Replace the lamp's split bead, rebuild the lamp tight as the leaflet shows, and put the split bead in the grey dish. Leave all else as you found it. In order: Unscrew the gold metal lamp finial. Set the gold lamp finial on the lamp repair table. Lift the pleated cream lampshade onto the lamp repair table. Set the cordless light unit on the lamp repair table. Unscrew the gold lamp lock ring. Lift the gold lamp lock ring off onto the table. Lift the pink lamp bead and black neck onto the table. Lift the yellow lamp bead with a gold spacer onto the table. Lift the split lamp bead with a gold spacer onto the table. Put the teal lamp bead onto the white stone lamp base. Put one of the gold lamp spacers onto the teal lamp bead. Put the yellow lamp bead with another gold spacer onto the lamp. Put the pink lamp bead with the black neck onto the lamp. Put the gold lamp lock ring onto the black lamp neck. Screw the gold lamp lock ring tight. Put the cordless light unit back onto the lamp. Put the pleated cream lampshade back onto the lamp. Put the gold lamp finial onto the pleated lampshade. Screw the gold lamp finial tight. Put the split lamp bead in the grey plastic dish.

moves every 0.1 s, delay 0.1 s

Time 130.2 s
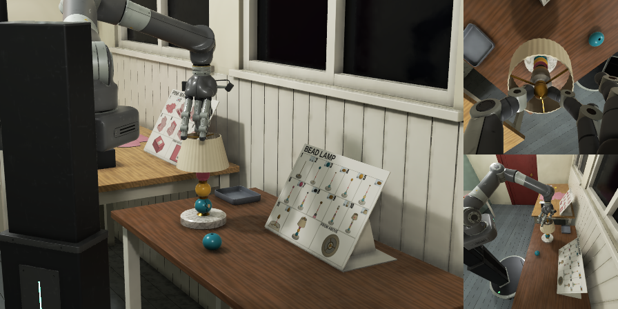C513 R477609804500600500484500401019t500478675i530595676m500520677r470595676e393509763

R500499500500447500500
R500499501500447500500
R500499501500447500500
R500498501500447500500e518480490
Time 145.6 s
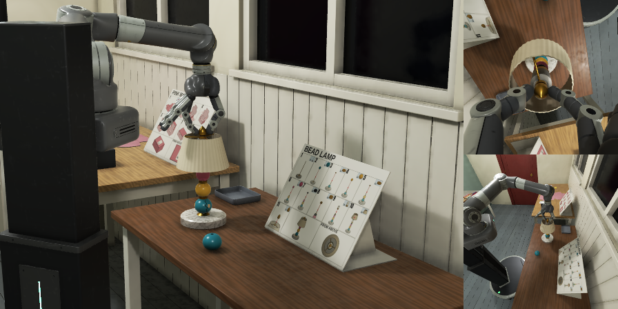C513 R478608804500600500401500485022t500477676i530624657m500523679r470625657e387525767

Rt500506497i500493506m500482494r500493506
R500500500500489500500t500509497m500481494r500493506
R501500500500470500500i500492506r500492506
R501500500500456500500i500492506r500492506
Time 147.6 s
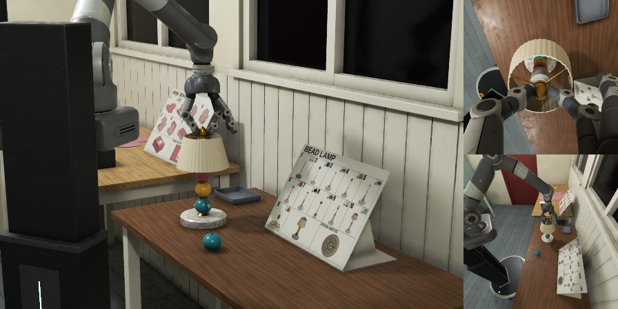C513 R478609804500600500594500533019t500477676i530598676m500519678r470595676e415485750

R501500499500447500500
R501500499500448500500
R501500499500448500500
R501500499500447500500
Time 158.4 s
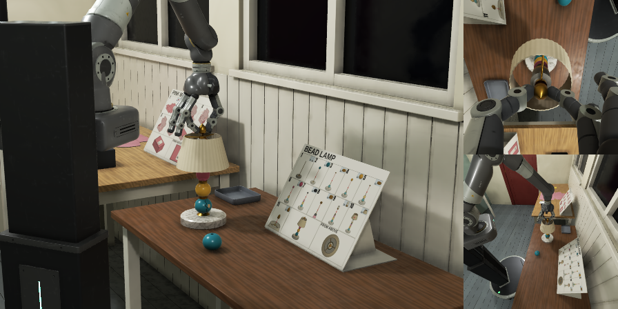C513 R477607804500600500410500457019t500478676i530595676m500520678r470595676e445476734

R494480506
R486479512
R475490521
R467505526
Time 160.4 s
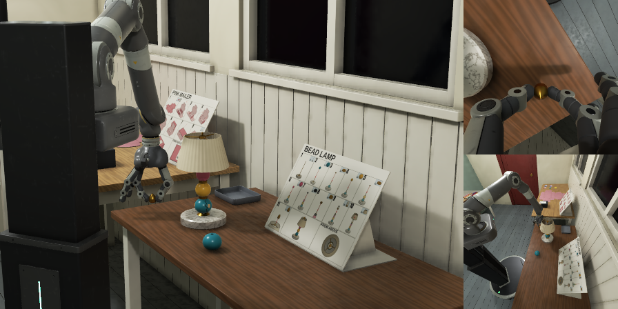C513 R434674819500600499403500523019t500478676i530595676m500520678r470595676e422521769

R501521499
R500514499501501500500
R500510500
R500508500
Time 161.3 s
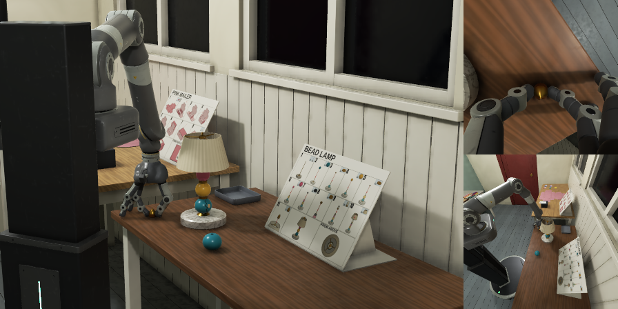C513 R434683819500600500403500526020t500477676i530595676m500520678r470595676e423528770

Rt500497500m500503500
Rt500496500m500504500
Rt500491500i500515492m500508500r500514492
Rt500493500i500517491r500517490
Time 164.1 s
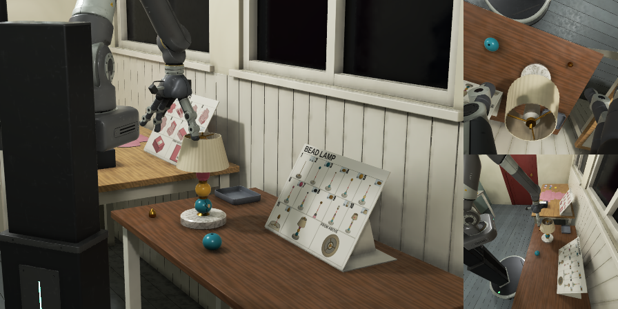C513 R459605790500600501429499570152t500411676i530623659m500586678r470624657e424466730

R536489528
R530498525
R519506516
R508510508
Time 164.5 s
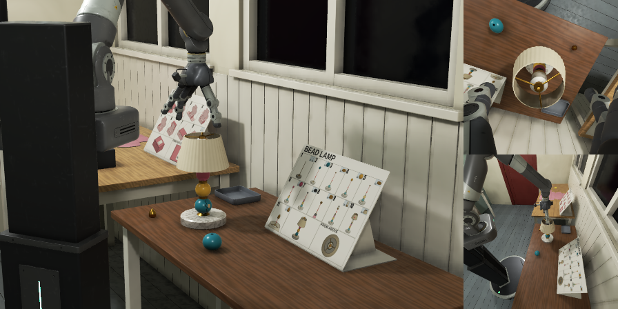C513 R475600802499600500429500570152t500411676i530623659m500586678r470624657e431472736

R502507502
hold
R500500500
hold
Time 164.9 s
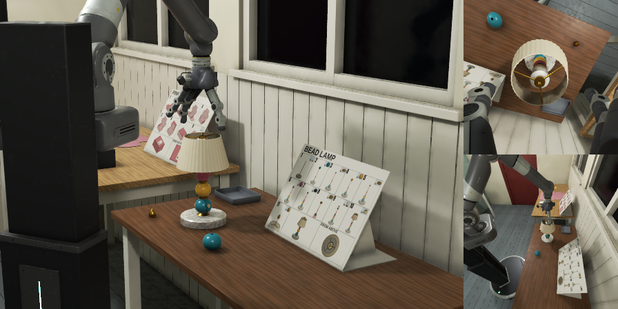C513 R477603804500600500429500570152t500411676i530623659m500586678r470624657e432475738

R500501500
R500506501
R501513501
R501520501
R500525501
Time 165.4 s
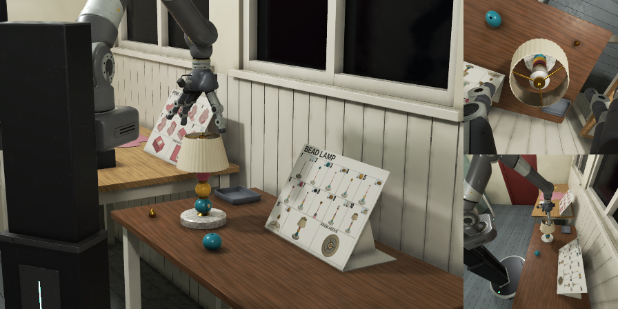C513 R477605804500600500429500570152t500411676i530623659m500586678r470624657e433476740

R500524500
R500520500e500510510
R500515500e499508508
R500511500t500504500i500502498m500495500
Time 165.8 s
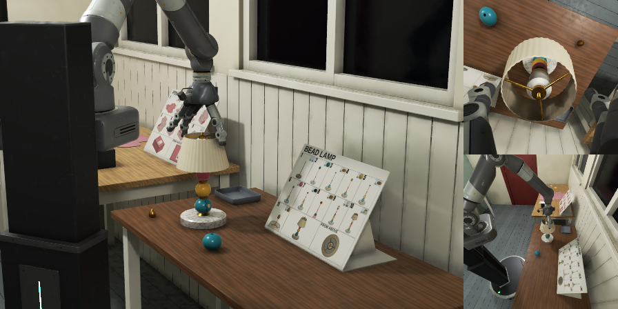C513 R477616805500600500429500570152t500411676i530623659m500586678r470624657e434481744

R500505500t500512500m500487500
hold
Rt500510500m500488500
Rt500500499m500488500
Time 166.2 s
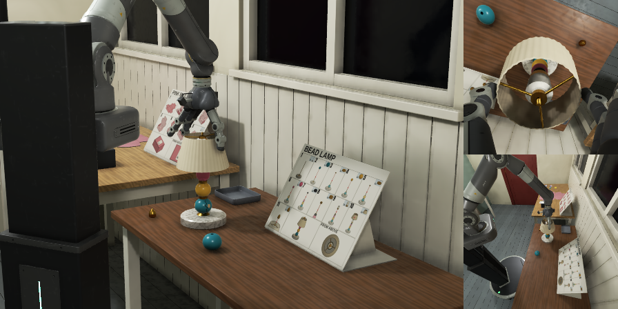C513 R477619805500600500429500570131t500420676i530622660m500574678r470624657e435483745

Rt500498501m500496501
Rt500505502i500499500m500488502r500496503
Rt500514504i500496503m500481502r500493506
Rt500516504i500493506m500478502r500493506
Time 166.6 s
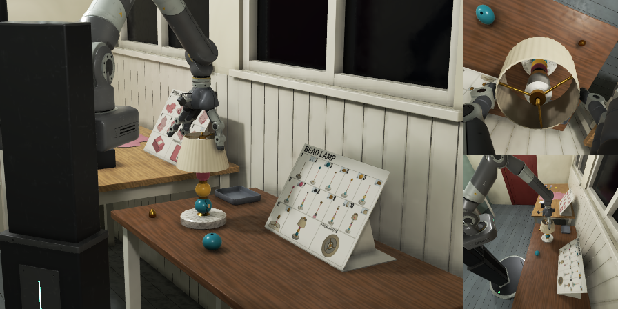C513 R477619805500600500429500570128t500418676i530620661m500570678r470622659e435483745

Rt500518503i500494505m500475501r500492506
Rt500518502i500495503r500492506
R500500500i500496503r500492506
R500494500i500497502r500492505
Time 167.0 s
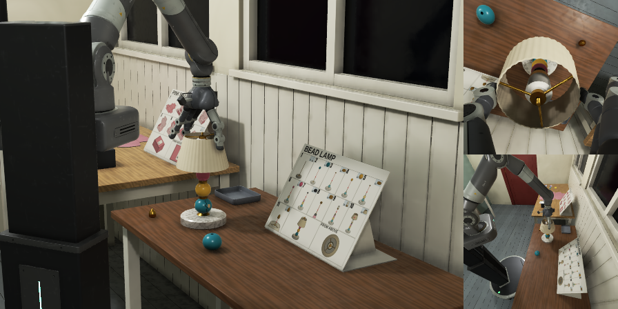C513 R477618805500600500429500570126t500420677i530611668m500570678r470614665e435483745

R500486500r500492505
R500475500r500493504
R500467499m500474501r500493504
R501463500i500499501r500494503
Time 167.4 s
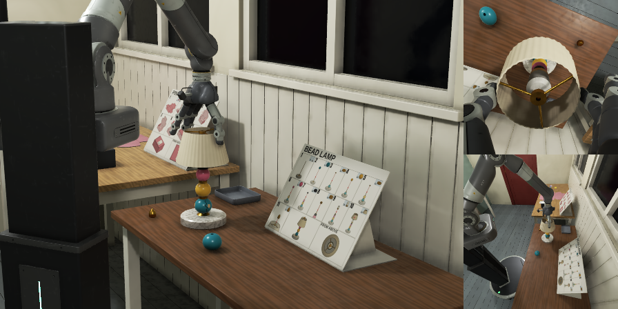C513 R477613805500600500429500570126t500421676i530608670m500570678r470605671e434480743

R501463500
R500464500r500496502
R500464499i500499500r500496502
R502466496
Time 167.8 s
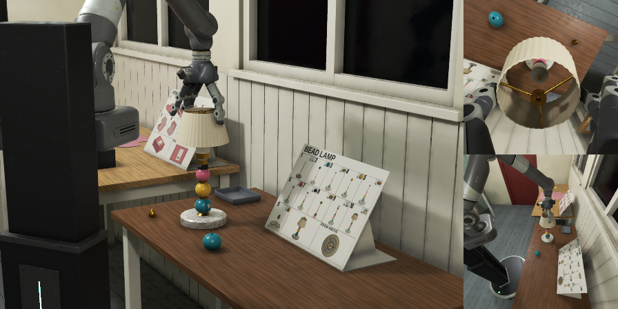C513 R477594805500600501429499570126t500421676i530606672m500570678r470598675e430471734

R506471491499501500500
R513480478499502500500
R520490466500503500500
R525500458500504500500
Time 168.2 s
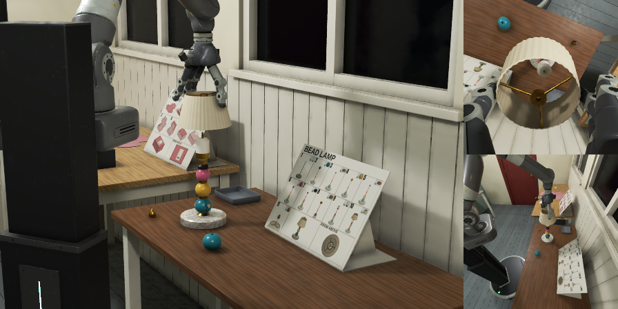C513 R481583797500600500430500572127t500420676i530601674m500570678r470596676e431465726

R526507455499505500500e506493486
R525512456499505501500e507495489
R525515457500505500500e509497490
R525517457500506500500
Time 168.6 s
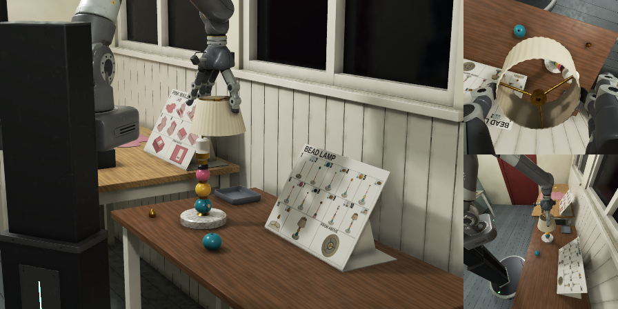C513 R493587778500600500436500576127t500420676i530601675m500570678r470596676e434463720

R525519457499506500500
R524521459499506500500
R524523460500506500500
R523525460500506499500
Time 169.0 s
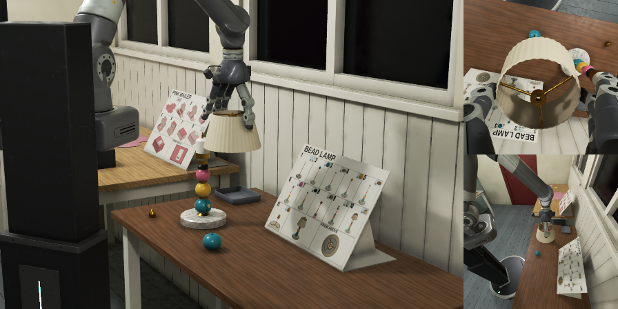C513 R502595761500600500442500581127t500420676i530601675m500570678r470596676e439463718

R523526461500507499500
R522527462500507500500
R521529462500506500500
R521530463500506499500
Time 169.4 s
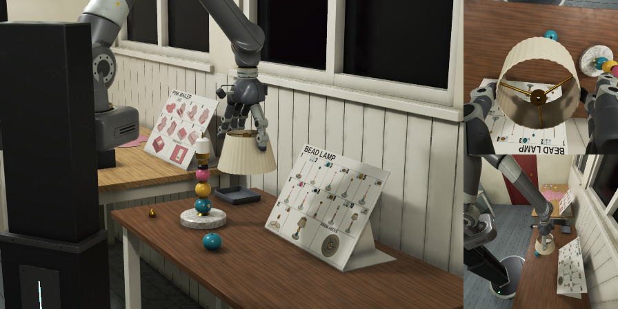C513 R514608741499600500452500588127t500420676i530601675m500570678r470596676e452468717

R521531464500506499500
R520533466500506499500e530519500
R520535467500506500500
R519536468500506500500
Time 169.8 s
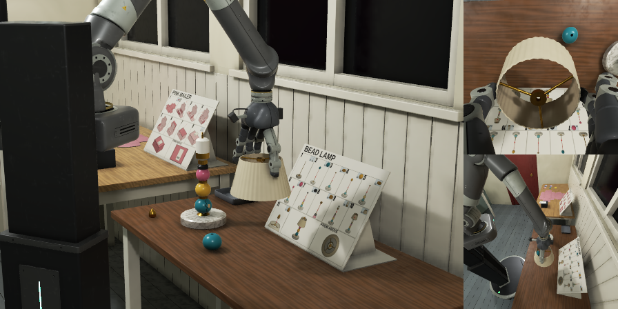C513 R522621727500600500459500591127t500420676i530601675m500570678r470596676e462474717

R518538469500506499500
R516540472500505499500
R514542475500505499500
R513544479500505499500
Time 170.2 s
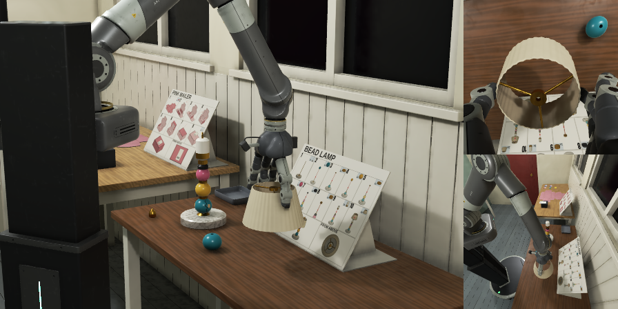C513 R531641712499600500468500595127t500420676i530601675m500570678r470596676e482490712

R510544483500504499500
R506538489e522530493
R503531495501501499500e515524496
R501521498500501499500e510517498
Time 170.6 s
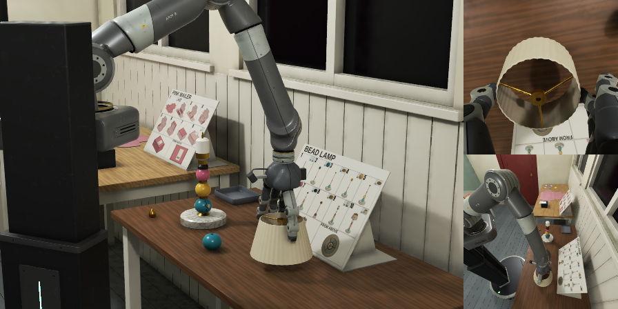C513 R535658705499600499473500596127t500420676i530601675m500570678r470596676e490501709

R500513499e506510498
R501509500e504507498
R499508500e504507499
R499505500e502503500
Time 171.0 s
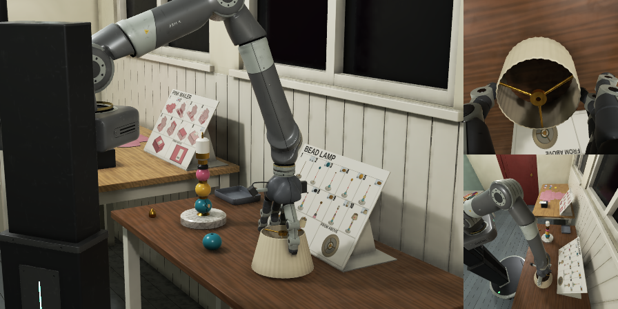C513 R535666705500600499474501597127t500420676i530601675m500570678r470596676e494507709

R500501500501500500500t500513503i500506497m500481501r500499500e501502500
Rt500505501i500502499m500494501
Rt500499500i500499500m500501500r500501500
Rt500498500i500497502m500502500r500501500
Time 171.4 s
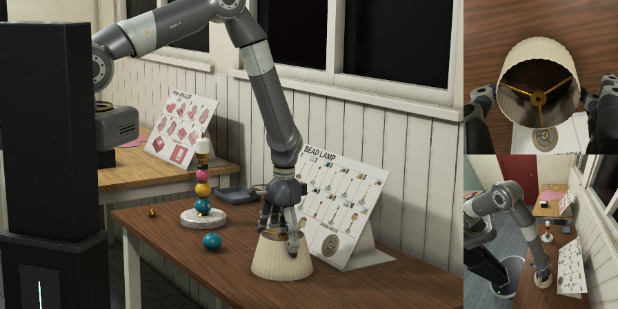C513 R535667705500600500474500597127t500420676i530604673m500571678r470595676e494508709

R500500501500499500500t500497500i500498501m500503500
Rt500496500i500497502m500504500
Rt500491501i500511493m500514500r500514492
Rt500492500i500512492m500512500r500517490
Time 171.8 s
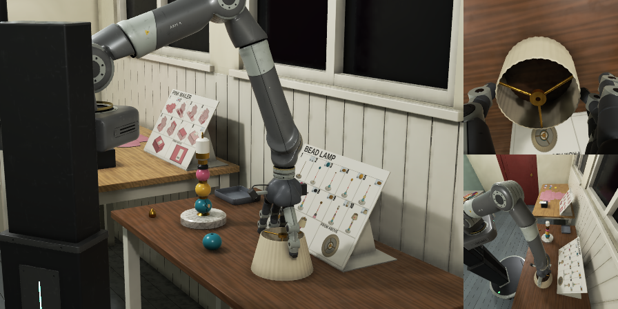C513 R535667705500600500473500596134t500416676i530601675m500574678r470596676e494508709

Rt500497500i500518488r500516490
R500499500t500502500i500510492m500502500r500515489
R500493500r500513490
R499486500i500505496r500510492
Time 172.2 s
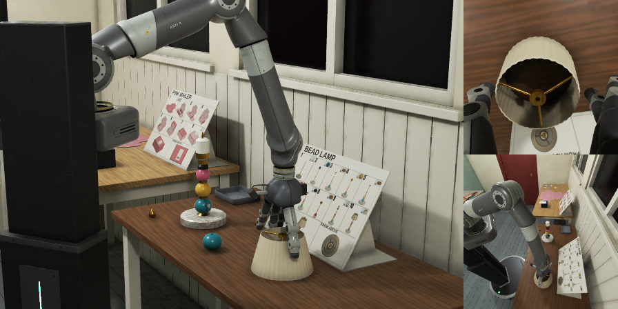C513 R535667705500600500473500596152t500411676i530614666m500586678r470614665e494508709

R499477500
R499469501t500503500i500511490m500496500r500503498
R493465506t500511500m500488500
R486464513499501500500
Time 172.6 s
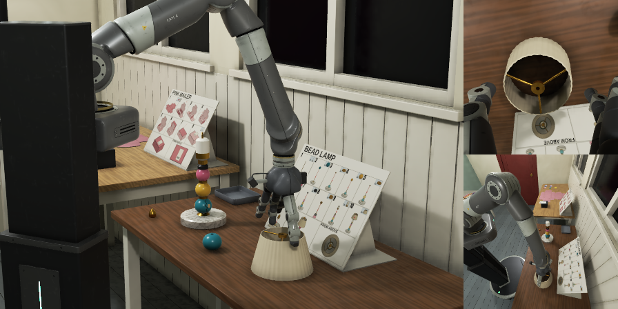C513 R535657705500600500473500596150t500412676i530617663m500586678r470624657e490500709

R479465521t500510499m500489499
R474468528500501501500t500507499m500489499
R473470531500502501500t500506500m500489500
R473471532t500506500m500487500
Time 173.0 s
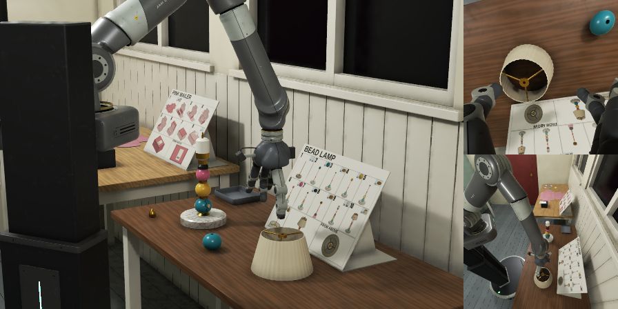C513 R526641714500600500475500597123t500424676i530619662m500570678r470623659e478486714

R473473534499501500500t500507500m500487501
R473474535500502500500t500508499m500488500e463483519
R474475536500502501500t500509499m500488500e464485516
R475476537t500509500m500488500e465487512
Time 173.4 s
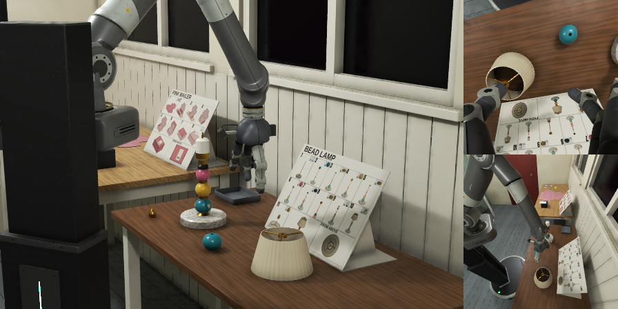C513 R514629729501600500477500597101t500431676i530619662m500556678r470623659e461476721

R475477537499501501500t500509500m500488500
R475477539500502501500t500510500m500495500
R476478540500502500500t500510500m500495500
R478478539500502500500t500510500m500497500
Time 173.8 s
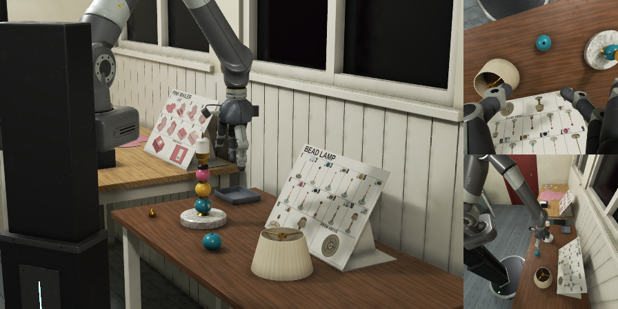C513 R503618746500600500480500598079t500441676i530619662m500543678r470623659e446471726

R478479540t500511500
R479480541500501501500t500512500m500498500
R479481542500502500500t500503500i500505495m500493499r500501499
R480481544500502500500t500502500i500506495m500499500r500502498
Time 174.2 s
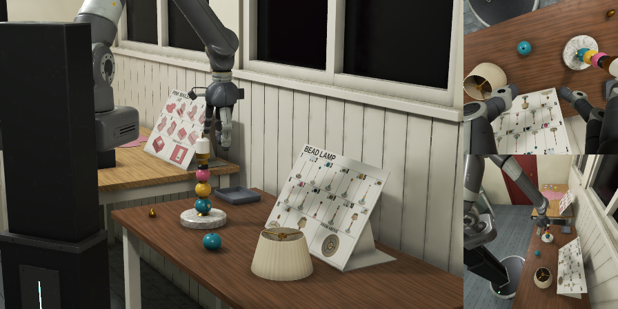C513 R493608764500600500482500598064t500453676i530619662m500540678r470623659e434468728

R480482545t500503499m500496499e482504513
R482485545500501501500t500510499i500502498m500490498r500499501
R483488546t500501500i500503497m500499500r500502498
R485492545500501500500t500501501m500504501r500503497
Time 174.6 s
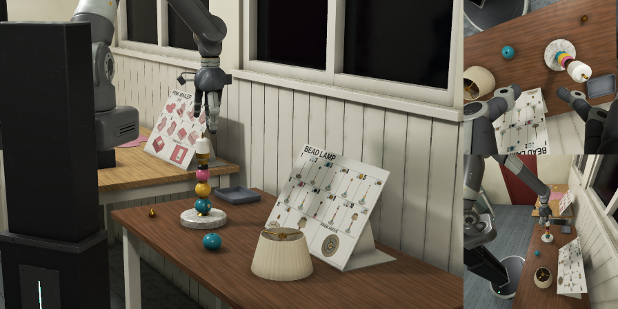C513 R484600784500600500485500599055t500457675i530623658m500535677r470622659e426469733

R487500540
R490507532i500501499r500504496
R495510519501501500500m500502500
R499511508
